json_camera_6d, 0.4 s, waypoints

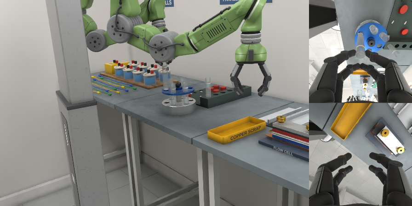R 302 -39 1101, 7 95 29, 97 0 -25, 42, tips 19 -28 146, 18 29 146, -18 29 147, -18 -29 147. L 53 -183 1543, 21 97 7, 83 -22 51, 18, tips 18 17 146, 18 -18 146, -18 -7 142, -18 6 142. Base. Camera 508, -8 -95 -29
{"right": {"position": [0.302, -0.039, 1.101], "rotation": [0.238, -0.297, 0.925, 0.968, -0.001, -0.249], "gripper": 0.042, "thumb": [0.019, -0.028, 0.146], "index": [0.018, 0.029, 0.146], "middle": [-0.018, 0.029, 0.147], "ring": [-0.018, -0.029, 0.147]}, "left": {"position": [0.053, -0.183, 1.543], "rotation": [-0.512, 0.050, 0.857, 0.832, -0.220, 0.510], "gripper": 0.018, "thumb": [0.018, 0.017, 0.146], "index": [0.018, -0.018, 0.146], "middle": [-0.018, -0.007, 0.142], "ring": [-0.018, 0.006, 0.142]}, "base": [0.000, 0.000, 0.000]}

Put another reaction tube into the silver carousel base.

{"right": {"position": [0.301, -0.040, 1.101], "rotation": [0.238, -0.297, 0.925, 0.968, -0.001, -0.249], "gripper": 0.042, "thumb": [0.019, -0.028, 0.146], "index": [0.018, 0.030, 0.147], "middle": [-0.018, 0.030, 0.147], "ring": [-0.018, -0.029, 0.147]}, "left": {"position": [0.054, -0.174, 1.546], "rotation": [-0.512, 0.050, 0.858, 0.832, -0.221, 0.509], "gripper": 0.004, "thumb": [0.018, 0.007, 0.142], "index": [0.018, -0.003, 0.141], "middle": [-0.018, -0.003, 0.140], "ring": [-0.018, 0.002, 0.140]}, "base": [0.000, 0.000, 0.000]}
